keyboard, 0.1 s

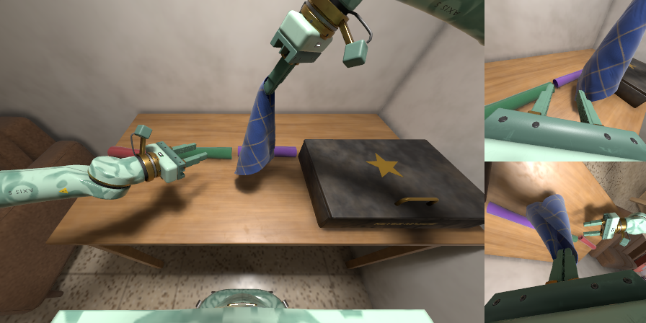R 59 163 345, -46 88 13, -65 -23 -73, 2. L -132 347 329, 66 34 67, 71 1 -70, 44. Base. Head 0 50. Camera 529, 0 77 64, 100 0 0

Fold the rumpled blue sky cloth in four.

R> a1 w2 k1 e4 x2 L> a1 s1
